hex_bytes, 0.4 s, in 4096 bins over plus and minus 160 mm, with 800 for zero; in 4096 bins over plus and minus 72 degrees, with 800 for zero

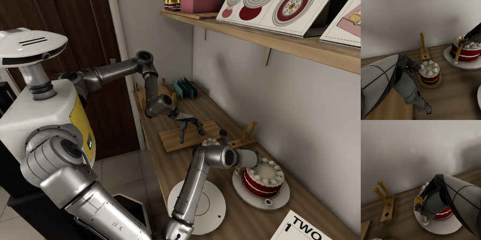R 261 571 534, 16 71 69, 98 -1 -21, 2, tips 16 37 133, 18 61 135, 7 48 68, -11 46 60. L 49 586 674, 20 91 -36, -85 -2 -52, 104, tips 9 10 133, 24 -113 135, 7 -113 136, -11 -113 131. Base. Camera 709, -1 58 82, 100 2 0

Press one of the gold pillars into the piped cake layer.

7EE801823800800800FFF7F47FC8018008008008008008008008008007FD8017FD800800800002800800800800800800800800800800800800800800800
